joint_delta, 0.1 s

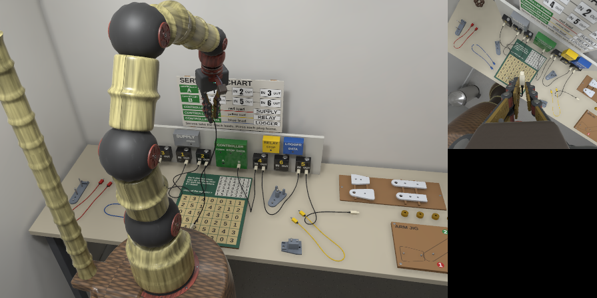R joints 2 -6 27 101 9 51 -48, 538 13 481, 13 11 -99, 65 -76 0, 12. Torso joints 355. Base. Camera -543 -373 1264, 74 24 -63, 27 -96 -5

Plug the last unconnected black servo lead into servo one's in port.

R500499499501499502501488 B500500500
